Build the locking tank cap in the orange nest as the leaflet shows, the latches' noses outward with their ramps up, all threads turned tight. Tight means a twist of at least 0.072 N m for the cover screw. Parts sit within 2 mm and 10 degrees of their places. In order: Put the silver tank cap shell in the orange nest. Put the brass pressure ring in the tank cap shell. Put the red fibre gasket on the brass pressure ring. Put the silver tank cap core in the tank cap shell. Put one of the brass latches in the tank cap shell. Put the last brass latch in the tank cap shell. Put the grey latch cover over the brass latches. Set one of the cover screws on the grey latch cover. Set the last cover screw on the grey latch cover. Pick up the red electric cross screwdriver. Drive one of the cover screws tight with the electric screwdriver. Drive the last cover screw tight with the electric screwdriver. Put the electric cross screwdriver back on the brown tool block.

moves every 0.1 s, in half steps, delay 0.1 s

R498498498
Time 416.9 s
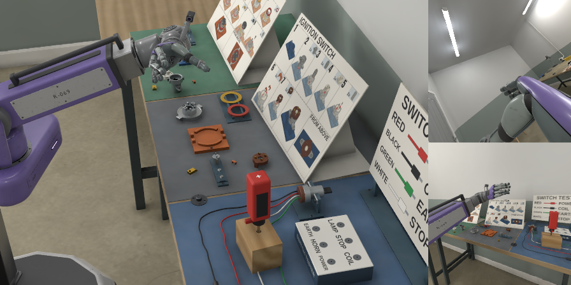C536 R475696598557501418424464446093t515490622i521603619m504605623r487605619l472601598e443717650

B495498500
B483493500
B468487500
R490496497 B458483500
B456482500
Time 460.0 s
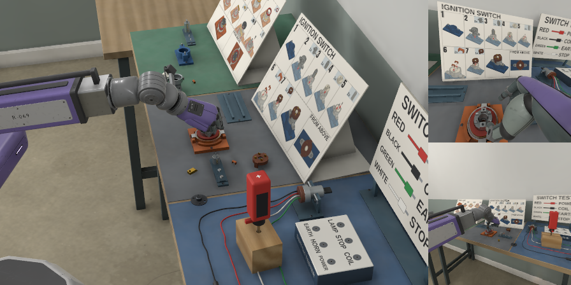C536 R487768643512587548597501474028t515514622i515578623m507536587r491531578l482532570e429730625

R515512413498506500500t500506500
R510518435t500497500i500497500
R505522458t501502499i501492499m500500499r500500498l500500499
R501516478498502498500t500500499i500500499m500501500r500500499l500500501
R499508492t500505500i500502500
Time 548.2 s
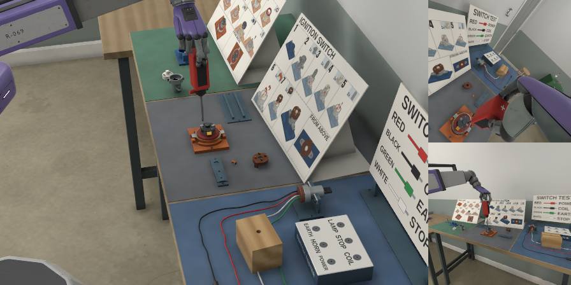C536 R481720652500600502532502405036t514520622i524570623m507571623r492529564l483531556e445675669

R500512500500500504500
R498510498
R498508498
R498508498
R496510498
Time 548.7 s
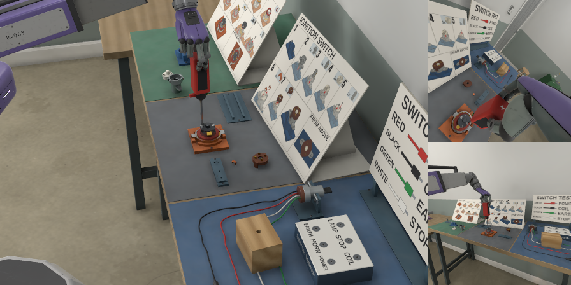C536 R481724652498600502532502405036t516520622i523570623m507570623r492529564l483531556e446677669

R498512498
R498512498
hold
hold
hold
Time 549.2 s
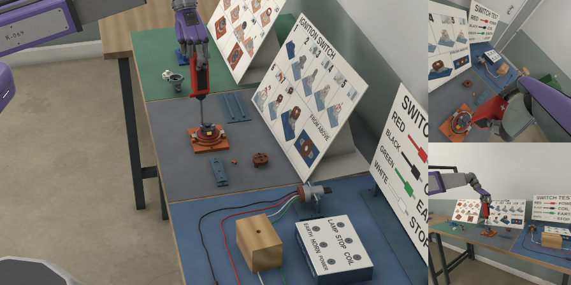C536 R481724652498600502532502405035t516519622i523570623m507570622r492529564l483531556e446678669

hold
Rt503540483
hold
hold
hold
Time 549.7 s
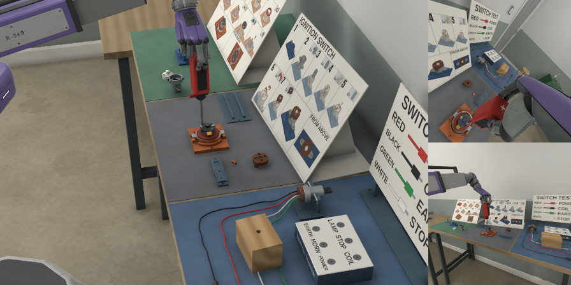C536 R481724652498600502532502405036t515519622i523570622m507570622r492529564l483531556e446678669

hold
hold
hold
hold
hold
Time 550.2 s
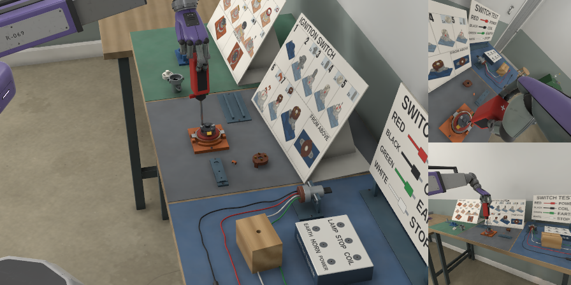C536 R481724652498600502532502405036t515519622i523570622m507570622r492529564l483531556e446678669

hold
hold
hold
hold
hold
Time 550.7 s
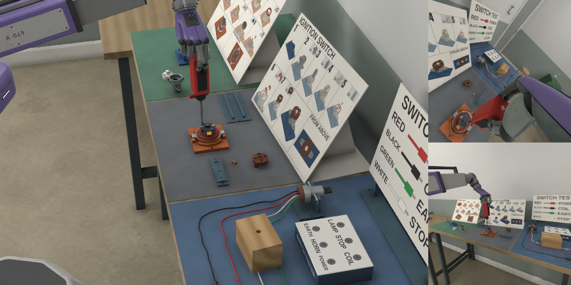C536 R481724652498600502532502405036t515519622i523570622m507570622r492529564l483531556e446678669

hold
hold
hold
hold
hold
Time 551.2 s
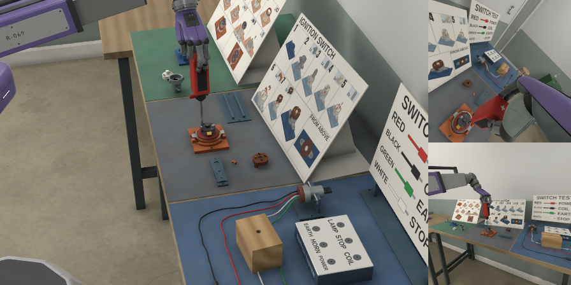C536 R481724652498600502532502405036t515519622i523570622m507570622r492529564l483531556e446678669

hold
hold
hold
hold
hold
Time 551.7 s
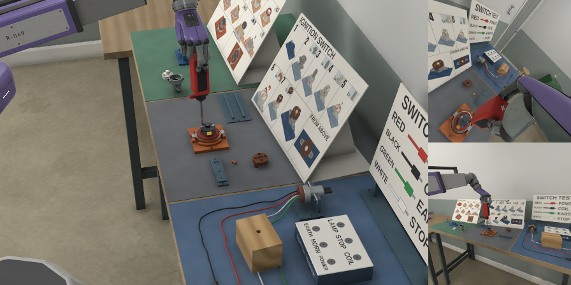C536 R481725652498600502532502405036t515519622i523570622m507570622r492529564l483531556e446678669

hold
hold
hold
hold
hold
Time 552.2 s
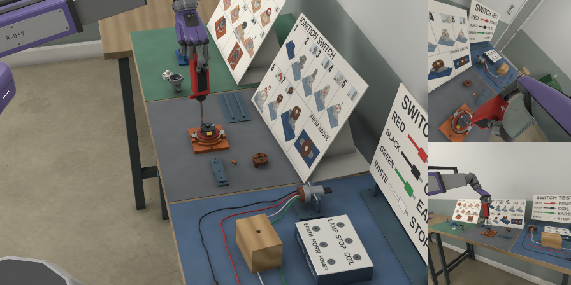C536 R481725652498600502532502405036t515519622i523570622m507570622r492529564l483531556e446678669

hold
hold
hold
hold
hold
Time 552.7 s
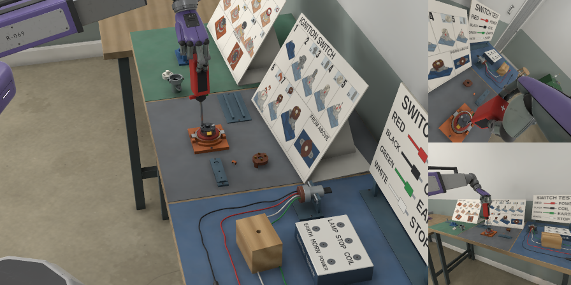C536 R481725652498600502532502405036t514519622i524570622m507570622r492529564l483531556e446678669

hold
hold
Rt508540483
hold
Rt511540483i497481495m498477491
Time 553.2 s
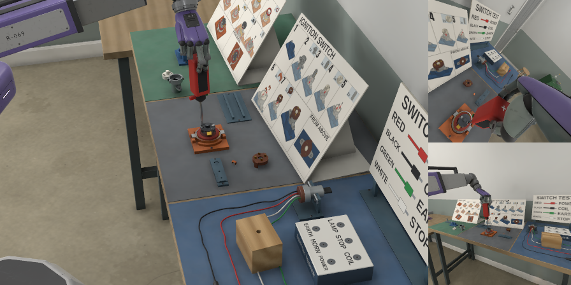C536 R481725652498600501532502405035t510520621i524569622m507571623r492529564l483531556e446679669

hold
hold
hold
R498504500t513541483
hold
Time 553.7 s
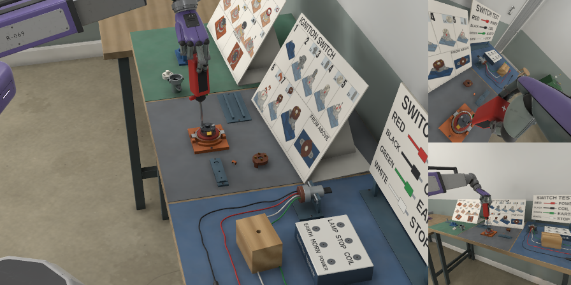C536 R481725652498600501533502406035t510520621i523569622m507572623r492529564l483531556e446679669

hold
R498504498t515541483m498476490
hold
hold
hold
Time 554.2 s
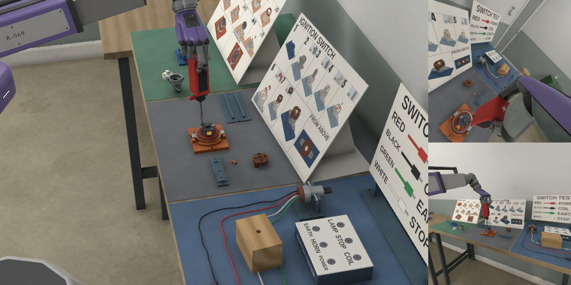C536 R481725652498600501533502406035t509520622i523569622m506572623r492529564l483531556e446679669

Rt517541482
hold
hold
Rt519542482
hold
